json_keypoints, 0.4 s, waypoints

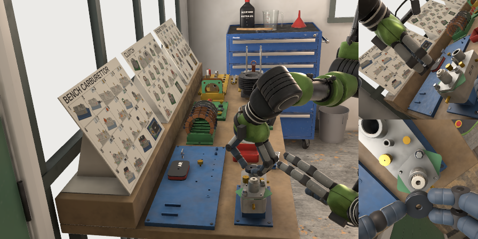R 467 29 127, 0 0 -100, -70 71 0, 21, tips 0 -20 129, 12 18 131, -12 18 131. L 380 137 163, 56 -83 6, -51 -40 -76, 126, tips 0 75 145, 12 -74 147, -12 -74 147. Base. Camera 622 869 608, 1 -93 -37, -100 1 -6
{"right": {"points": [467.1, 29.8, 247.0, 481.1, 14.9, 127.0, 452.4, 44.1, 127.0], "thumb": [0.0, -20.2, 128.7], "index": [11.5, 18.0, 130.5], "middle": [-11.5, 17.6, 130.5]}, "left": {"points": [313.4, 236.1, 156.0, 343.1, 107.7, 107.3, 417.4, 165.7, 218.9], "thumb": [0.0, 75.2, 145.4], "index": [11.5, -74.1, 146.5], "middle": [-11.5, -74.1, 146.5]}, "base": [0.0, 0.0, 0.000]}

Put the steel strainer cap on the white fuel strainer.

{"right": {"points": [462.0, 24.1, 234.6, 470.6, 14.7, 114.5, 452.1, 33.4, 114.6], "thumb": [0.0, -17.6, 127.8], "index": [11.5, 15.0, 129.2], "middle": [-11.5, 14.7, 129.2]}, "left": {"points": [313.6, 236.0, 156.9, 343.0, 107.9, 107.2, 417.8, 165.1, 219.0]}, "base": [-0.6, -0.3, -0.001]}
